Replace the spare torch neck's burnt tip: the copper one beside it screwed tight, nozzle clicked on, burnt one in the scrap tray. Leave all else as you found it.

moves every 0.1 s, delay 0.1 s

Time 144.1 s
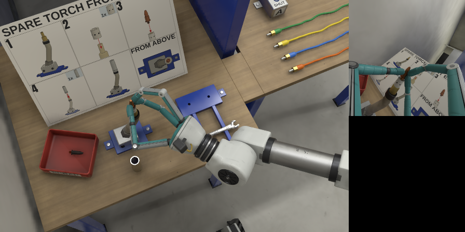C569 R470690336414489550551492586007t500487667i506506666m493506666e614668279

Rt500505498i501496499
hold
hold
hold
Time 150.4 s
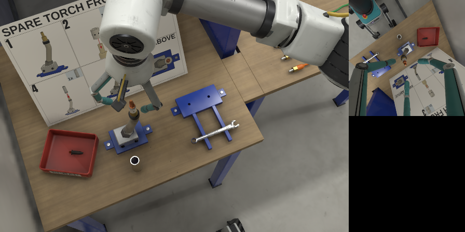C569 R475678331493600504419492559066t500462700i533519700m463521700e567619328

Rt500513500i489494500m511494500
R500498500t500513500i489494500m511494500
Rt500511500i490494500m511493500
Rt500506500i495497500m511493500
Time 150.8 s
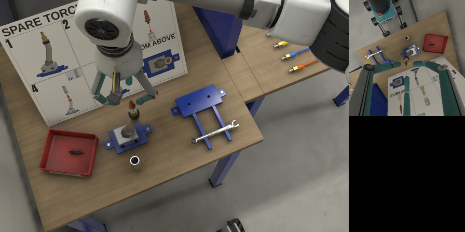C569 R475677332500600500413500548034t500479700i519511700m476514700e564614329

Rt500503500i497498500m505497500
R499499498m502499499
Rm502499500
Ri499500500m502499500
hold
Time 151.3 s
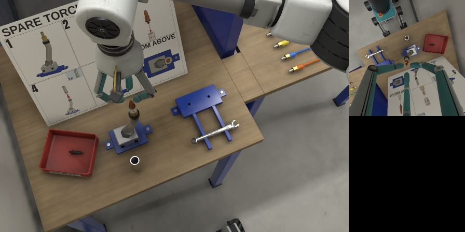C569 R475677332500600500412500548021t500484700i515508700m484509700e564614329

hold
hold
hold
hold
R499500499
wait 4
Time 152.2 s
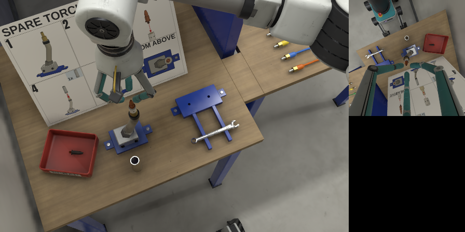C569 R475678332500600500412500548020t500484700i514508700m485508700e564614329

R500513498
R500527498
R500535498500500499500
R500533499
R499522499
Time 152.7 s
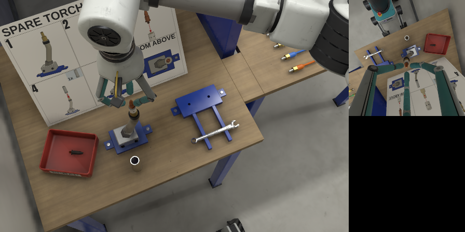C569 R475685332500600500412500548020t500484700i514508700m485508700e564617328

hold
hold
hold
hold
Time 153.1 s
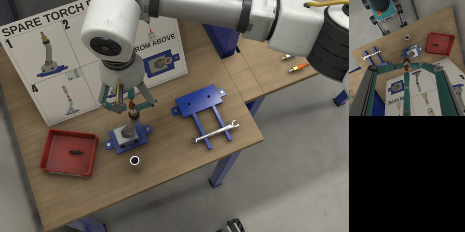C569 R475689332501600500412500548020t500484700i514508700m485508700e564618327

hold
R500499499500508500500t500506500i496497500m505497500
R501499500500516500500
R501499500500522500500t500506500i496497500m505497500
R501500500500525500500t500506500i495498500m505497500e501507497
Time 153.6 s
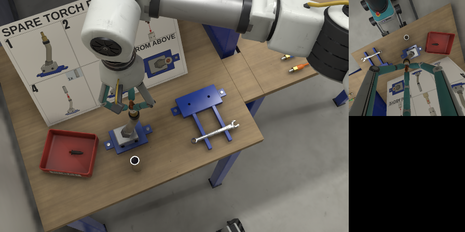C569 R475689332501600500417500556011t500489700i511506700m489506700e564619327

R500500499500526500500t500501500i495498500m505497500
R499499499500527500500i499500500m501500499
R499499499500527500500t500506498i494497498m506496497
R500499498500529500500t500510496i491495495m510494495
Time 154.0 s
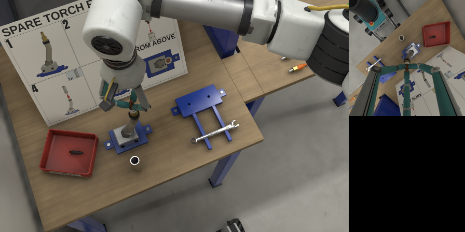C569 R475689332500600500435501576008t500490700i509505700m491505700e564621326

R500499498501540500500i491495496m509494496
R499499499501553500500m509493496e499512494
R499499499501565500500
R499499499500571500500t500508498m508493497
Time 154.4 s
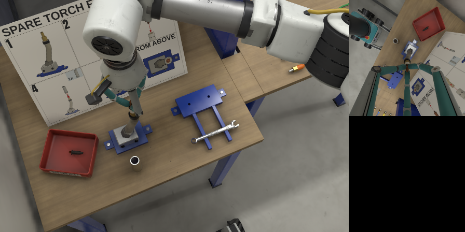C569 R475689332500600500464500593006t500492699i509505699m492506699e564622325

R499499499500573500500
R499499499500574500500e497517490
R500499499500574500500
R500499499500574500500e499510494
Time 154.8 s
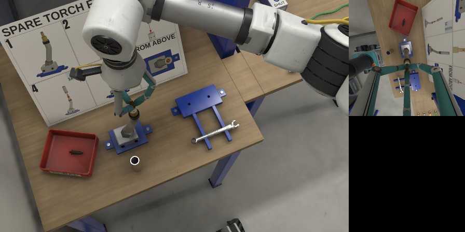C569 R475689332500600499537501593006t500491700i509504699m492505700e563627323

R500499499500574499500
R500499499500574499500e500502499
R500499499500574499500e500502499
R500499498501574500500e501500501
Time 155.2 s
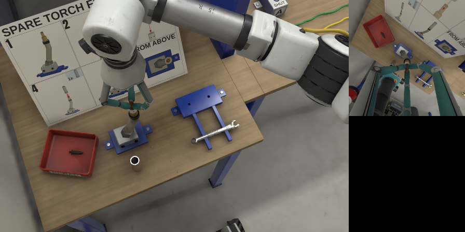C569 R475689332500600499595500532006t500491700i509504699m492505700e563630321

R500499499501574500500t500508497i491496496m507492496e501499501
R500499498500574500500
R500499498500575500500e500499501
R500499498500575500500
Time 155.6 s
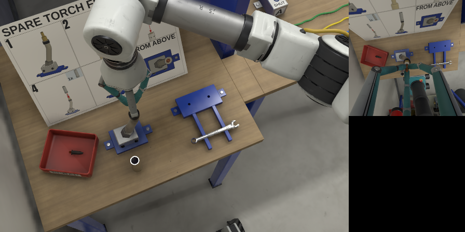C569 R475690332499600500590500457006t500491700i508504699m492505700e563631321

R500499498500574499500e500498501
R500499498500574500500
R499499498500574500500e500498501
R499499498500574500500
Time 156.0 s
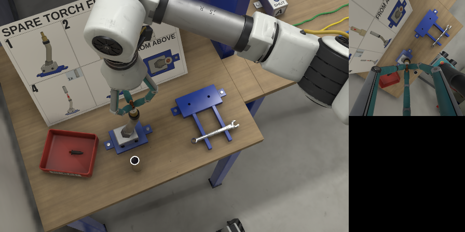C569 R475690332499600500535500406006t500491700i508504699m492504699e564631321

R499499498500574500500e499495503
R499499498500574500500
R499499499500574500500e499497501
R500499499500575500500e499500500
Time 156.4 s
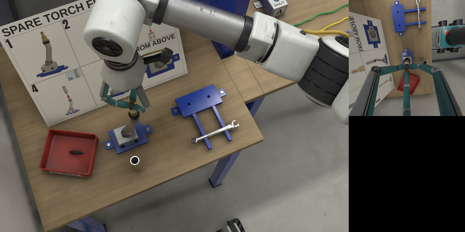C569 R475690332500600501460500408006t500491700i508504699m492504699e563631321

R499499499500575500500
R499499498500571500500
R499499498500553500500
hold
